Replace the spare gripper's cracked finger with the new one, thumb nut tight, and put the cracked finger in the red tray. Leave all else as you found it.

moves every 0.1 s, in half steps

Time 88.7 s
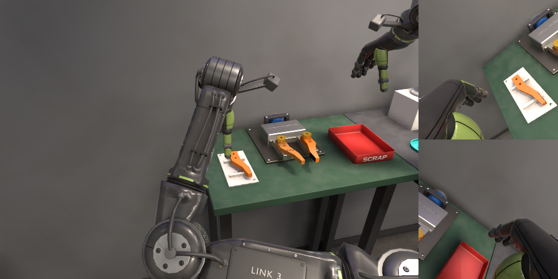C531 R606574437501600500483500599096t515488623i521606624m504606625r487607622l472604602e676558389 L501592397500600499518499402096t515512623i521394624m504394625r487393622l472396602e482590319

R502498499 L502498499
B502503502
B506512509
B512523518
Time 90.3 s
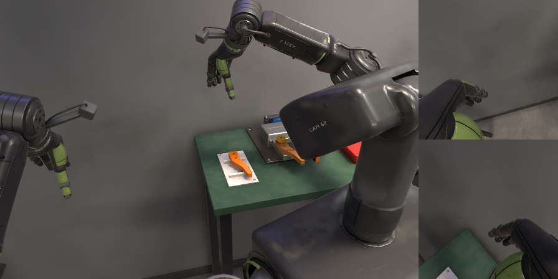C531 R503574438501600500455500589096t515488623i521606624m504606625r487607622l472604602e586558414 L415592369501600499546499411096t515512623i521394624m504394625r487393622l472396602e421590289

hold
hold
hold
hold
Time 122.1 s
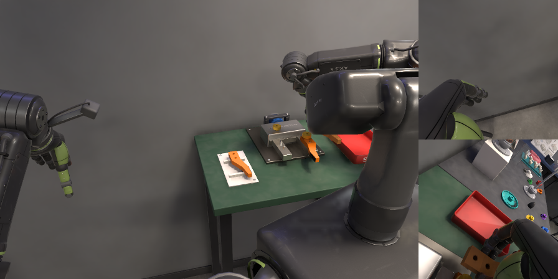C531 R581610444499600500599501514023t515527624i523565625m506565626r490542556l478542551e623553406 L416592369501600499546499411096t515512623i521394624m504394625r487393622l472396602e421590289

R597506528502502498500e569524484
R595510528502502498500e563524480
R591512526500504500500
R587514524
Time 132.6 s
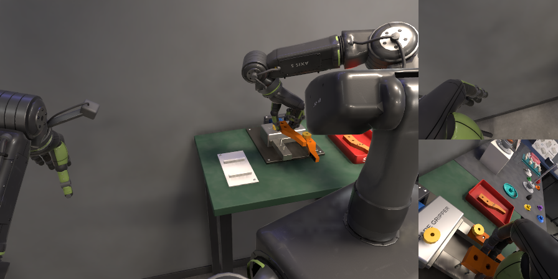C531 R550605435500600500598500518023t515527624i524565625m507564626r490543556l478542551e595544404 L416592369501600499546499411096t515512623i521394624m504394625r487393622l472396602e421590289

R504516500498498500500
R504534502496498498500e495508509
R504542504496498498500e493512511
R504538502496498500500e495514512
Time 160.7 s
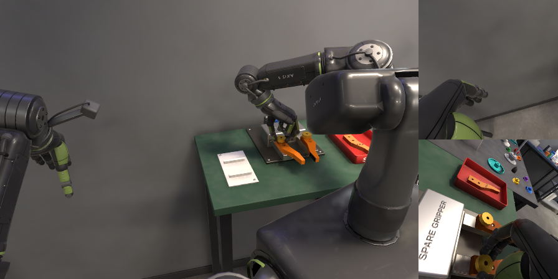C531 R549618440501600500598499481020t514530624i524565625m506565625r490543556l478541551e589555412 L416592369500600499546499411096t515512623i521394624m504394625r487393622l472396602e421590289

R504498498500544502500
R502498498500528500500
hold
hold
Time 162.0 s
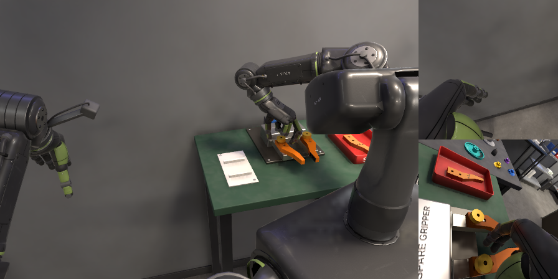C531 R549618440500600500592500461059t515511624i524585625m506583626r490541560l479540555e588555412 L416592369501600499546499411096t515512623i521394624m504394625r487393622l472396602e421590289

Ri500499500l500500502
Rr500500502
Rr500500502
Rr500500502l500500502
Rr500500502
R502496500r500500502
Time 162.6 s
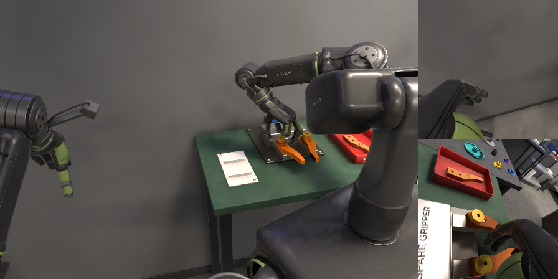C531 R549618440500600500592500461060t515509624i524585625m506584626r490540565l478540558e588555412 L416592369500600499546499411096t515512623i521394624m504394625r487393622l472396602e421590289

R502480500l501500501
R502462498500498500500e497480484
R505446490502488500500e495460468
R506438479502476500500l500499501e498448458
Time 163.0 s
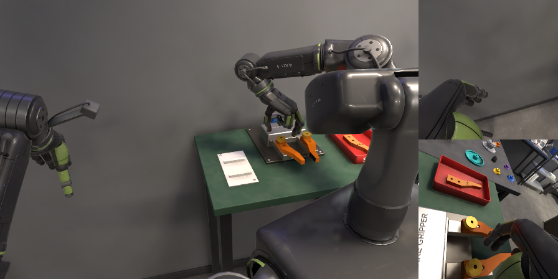C531 R550609439500600501594500467060t515509624i524585625m506584626r490540566l479540559e587551408 L416592369501600499546499411096t515512623i521394624m504394625r487393622l472396602e421590289

R507442469500462500500e513452461
R509452461500452500500e525460466
R512458459500448500500e535464469
R512458459500446500500e538468471
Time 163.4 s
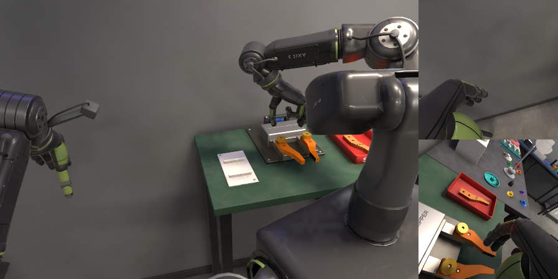C531 R551600432500600500600500497060t515509624i524585625m506584626r490540566l478539560e592541400 L416592369501600499546499411096t515512623i521394624m504394625r487393622l472396602e421590289

R511460461500448500500e538474473
R509462463500452500500e536480475
R507470471500462500500e528486481
R506478479500472500500e521490486
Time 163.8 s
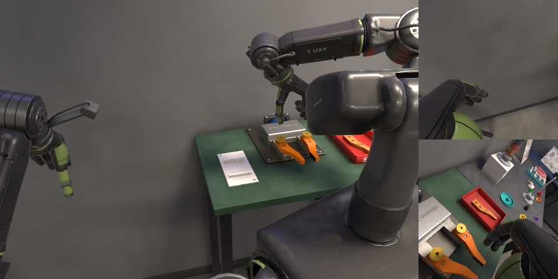C531 R552592424500600501595500533060t515509624i524585625m506584626r490540566l478539560e600536395 L416592369501600499546499411096t515512623i521394624m504394625r487393622l472396602e421590289

R505488490498486500500
hold
R502500500500500500500
hold
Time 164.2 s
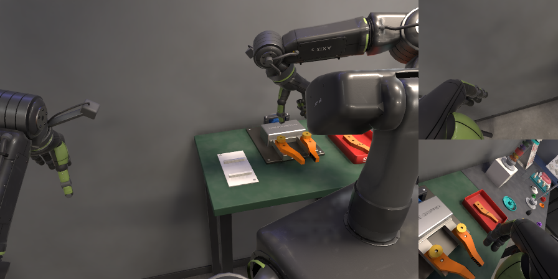C531 R552591423500600500592500539060t515509624i524585625m506584626r490540566l478539560e602536394 L416592369500600499546499411096t515512623i521394624m504394625r487393622l472396602e421590289

hold
hold
hold
hold
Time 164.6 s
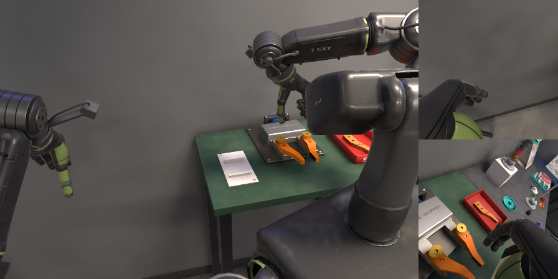C531 R552591423500600500592500539060t515509624i524585625m506584626r490540566l478539560e602536394 L416592369500600499546499411096t515512623i521394624m504394625r487393622l472396602e421590289

hold
hold
hold
hold
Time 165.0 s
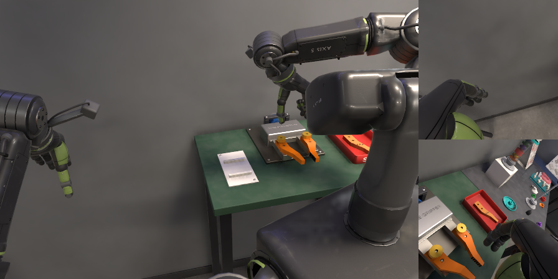C531 R552591423500600500592500539060t515509624i524585625m506584626r490540566l478539560e602536394 L416592369500600499546499411096t515512623i521394624m504394625r487393622l472396602e421590289

done
